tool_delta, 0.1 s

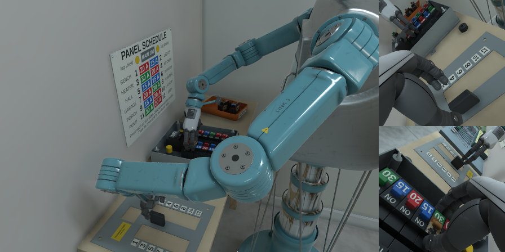R -3 563 813, 0 100 0, -35 0 -94, 40, tips 16 18 125, 24 73 126, 6 73 126. L -119 568 513, 0 100 0, -39 0 -92, 52, tips 15 -13 124, 24 -80 126, 6 -80 126. Base. Camera 631, -2 51 86, 100 3 0

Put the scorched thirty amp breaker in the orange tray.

R500499497500500500482t503534489i498483495m499484494 L500500500500500500501t500500500i500500500m500500500 B500500500
